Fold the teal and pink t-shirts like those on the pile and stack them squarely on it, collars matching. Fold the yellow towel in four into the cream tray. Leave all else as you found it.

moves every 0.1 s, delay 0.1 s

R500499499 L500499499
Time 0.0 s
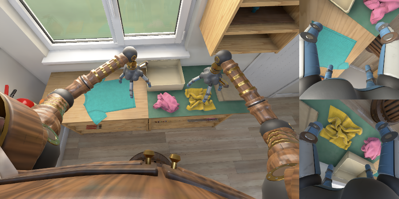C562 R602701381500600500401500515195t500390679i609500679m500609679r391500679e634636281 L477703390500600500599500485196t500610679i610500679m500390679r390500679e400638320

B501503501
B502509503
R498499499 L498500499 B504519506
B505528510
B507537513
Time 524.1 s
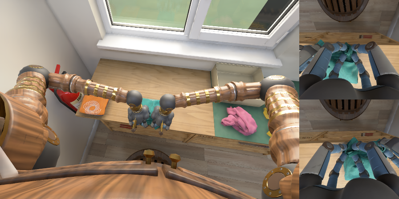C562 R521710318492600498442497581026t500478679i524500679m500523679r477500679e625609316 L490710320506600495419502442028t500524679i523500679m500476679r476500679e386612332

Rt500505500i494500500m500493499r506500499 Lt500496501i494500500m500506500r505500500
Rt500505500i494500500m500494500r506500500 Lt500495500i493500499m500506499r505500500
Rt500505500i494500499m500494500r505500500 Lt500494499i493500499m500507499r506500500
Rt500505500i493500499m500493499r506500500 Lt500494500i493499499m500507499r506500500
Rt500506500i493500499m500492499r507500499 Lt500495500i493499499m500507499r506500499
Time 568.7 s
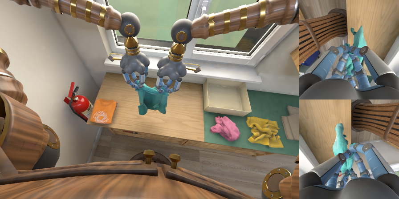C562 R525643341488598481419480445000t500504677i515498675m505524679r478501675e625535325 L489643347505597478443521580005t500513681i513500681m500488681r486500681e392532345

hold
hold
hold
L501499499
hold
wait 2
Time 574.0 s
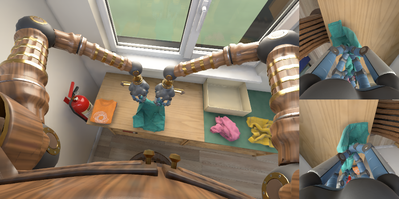C562 R526711357490599489419486443000t500504677i515498675m505523679r478501676e610576335 L490711362507599487444515581005t500513681i513500681m500488681r486500681e404577354

R505516518504500499500t500512493i486502492m495476487r515499492 L506516518504500499500
R505517518504501499500t500509495i490502494m495479489r511499494 L505516518504499499500
R505517518504501500500t500512493i486502492m496475486r515499492e497520497 L504517518504499500500
R505517518504500500500t500514491i483501489m496472483r518499490e500526494 L505517518504500500500
R505516518504500499500t500517489i480501486m495468480r521498487e497523495 L506517519504500499500e509521498
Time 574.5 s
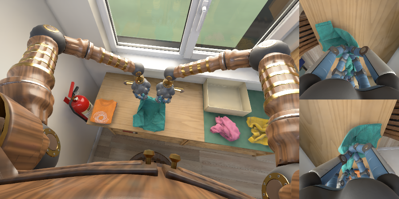C562 R529722369491599496418490443000t500505677i514499675m505524679r479502675e608587334 L493722375508599493443510582005t500513681i513500681m500488681r486500681e410586355

R505517518504500499500t500519487i477501484m495465477r524498485e492518498 L506517518504500499500e504528494
R504517519504500500500t500522485i474501481m495462474r527498482e490515500 L504516518504500499500e506525495
R504516518504500500500 L504516519504500499500
R505516518504501499500 L504516519504500500500
R505516519504500499500 L505516519504499500500
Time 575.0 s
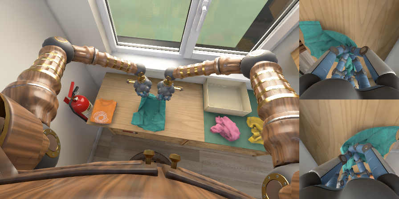C562 R531732380492600502418495443000t500505676i513499674m504524679r479502675e604595333 L495732386509600499444506582005t500513681i513500681m500488681r486500681e414597353

R505516519504500500500t500519487i478501485m496465478r524498485 L505516519504499499500
R505515519504500500500t500521485i475501482m496462474r527498482 L505515519504500499500
R505515520504500499500e484514500 L504515519505500499500
R504515520505501499500e482513500 L504515519505500500500e519513499
R504515520505501499500e483515498 L504515520504500500500e521513499
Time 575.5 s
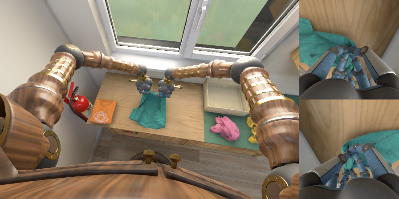C562 R533740391493599508418498443000t500505677i513498674m505524679r479502675e599601332 L497741396510599505443502582005t500513681i513500681m500488681r486500681e419603352

R505514520504500500500e483517497 L505514521504499499500e520515498
R505514520504500500500 L505514519504499499500
R504514520505500499500 L504514520505500499500
R503514520505500499500 L504514520505500500500
R503512518505501499500 L504512519506500500500
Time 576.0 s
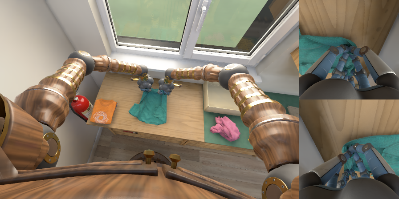C562 R536750404494599515418504443000t500505677i513498674m505524679r479502675e588612331 L500750410511599512443496582005t500513681i513500681m500488681r486500681e431612350

R503510516506501499500 L503511516506500499500
R503508513505500499500 L502508513505500499500
R502506508504500500500 L502505508
R501502504t500519487i477502485m495465478r524498485 L501502504502499500500
Rt500513491i485502490m495473484r517498490
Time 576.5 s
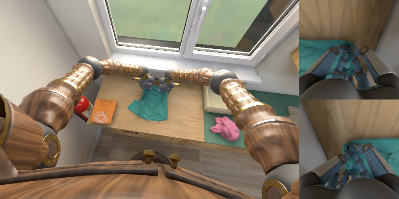C562 R537755412494597522418508444000t500505677i513498674m505524679r479502675e583617329 L501755417512598518442492581005t500513681i513500681m500488681r486500681e436617348

Rt500507496i492502496m495481491r509498496 L501499498501500500500
Rm495481490r509499495
hold
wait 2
R500498497
hold
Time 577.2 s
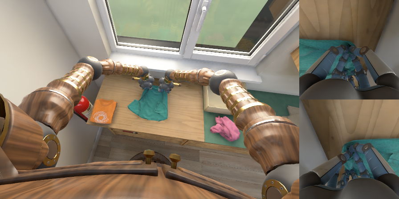C562 R537755412495597522418508444000t500504677i514498675m505524679r478501676e583617329 L501755417512597519442491581005t500513681i513500681m500488681r486500681e436617349

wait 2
Rt500505497i493502496m495483491r508499496 Lt500473482i464500473m500537471r539500471
R500498498t500490502i501502499m495491495r502499499 Lt500490490i483500486m500517485r519500485
R500497498t500476502i510502502m495501498r496499502 L500498499t500511499i506500496m500492496r495500495
Rt500472502i513503503m496505500r494500503 Lt500517500i515500499m500484498r486500498
R501497499t500473500m498508502r494501503 Lt500516501i516499501m500482500r484500500
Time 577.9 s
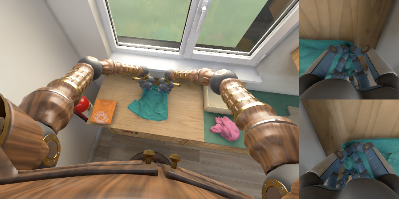C562 R537754411495597522418508444014t500489679i520499676m501522677r476499677e583616329 L501755417512597519442491581013t500518678i516501677m500485677r484500677e436617349

Rt500486500 L501497498t500507500r488500502
R500497498t500495499i502500501r499501500 Li505500501m500496501r496500501
R500497498t500501500m500501500 L500497499t500499500i501500501
R500497498 Lt500498499i499500499m500499500
R500495498 L500496498t500495498i494500498m500504498r506500498
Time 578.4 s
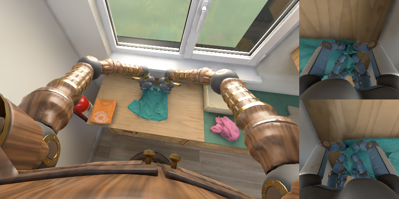C562 R537754412495597522418508444038t500471679i528500679m500529679r472500679e584616329 L501754418512597519442491581038t500529679i529500679m500471679r471500679e436616349

R501488496499500500500e502492504 L500488497500499500500t500492497i490500496m500509496r510500496e499493504
R502480495499501500500m500499500 L499479496499498500500i491500496e493486507
R502473492498502500500 L497472493498497499500t500497499i495500498m500504498r504500498e487482508
R500470489497503501500 L495471490497495499500t500500501i500500501m500499501r500500501
R499477486497505502500 L492478487496492500500t500507503i509500504m500493504r492500504
